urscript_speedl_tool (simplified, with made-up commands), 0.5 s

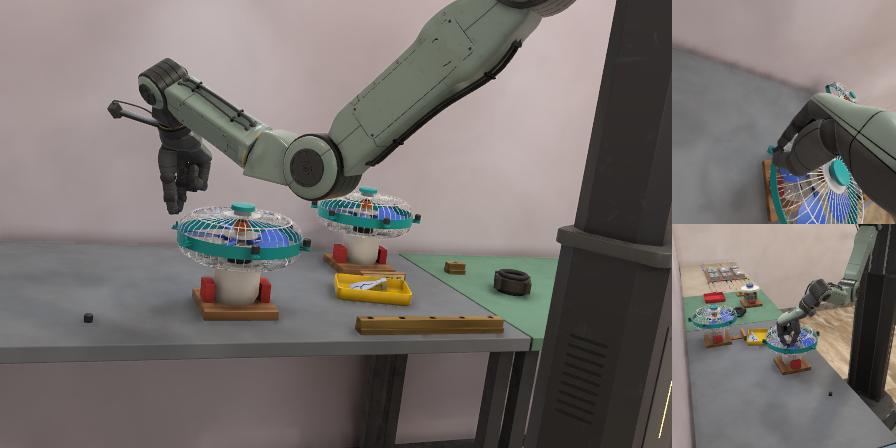R -280 272 1384, 0 100 0, 25 0 97, 3, tips 19 40 148, 22 69 151, 8 53 78, -14 51 69. Base. Camera 466, 2 20 98, 99 -12 0

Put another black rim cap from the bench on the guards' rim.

speedl(in_tool([-0.009, 0.011, 0.004, 0.01, 0.00, 0.00]), a=5)
rq_move(255)
set_thumb([0.000, 0.000, 0.000])
set_index([0.000, 0.000, 0.000])
set_middle([0.000, 0.000, 0.000])
set_ring([0.000, 0.000, 0.000])
set_base([0.000, 0.000, 0.000])
